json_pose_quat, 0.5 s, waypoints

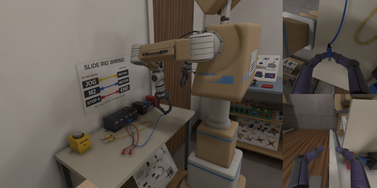R 360 -307 161, 20 1 -98, 0 100 1, 30, tips 0 -24 146, 0 23 147. L 308 55 85, -18 -11 -98, 93 30 -20, 6, tips 0 11 145, 0 -12 146. Base. Camera -210 921 550, 60 -73 -32, -78 -62 -6
{"right": {"position": [0.360, -0.307, 0.161], "rotation": [0.099, -0.001, 0.995, 0.003], "gripper": 0.030, "thumb": [0.000, -0.024, 0.146], "index": [0.000, 0.023, 0.147]}, "left": {"position": [0.308, 0.055, 0.085], "rotation": [0.039, -0.585, -0.804, 0.096], "gripper": 0.006, "thumb": [0.000, 0.011, 0.145], "index": [0.000, -0.012, 0.146]}, "base": [0.000, 0.000, 0.000]}

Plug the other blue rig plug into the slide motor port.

{"right": {"rotation": [0.100, -0.001, 0.995, 0.004]}, "left": {"position": [0.335, 0.039, 0.089], "rotation": [0.044, -0.323, -0.924, 0.200], "gripper": 0.000, "thumb": [0.000, -0.012, 0.133], "index": [0.000, 0.021, 0.127]}}
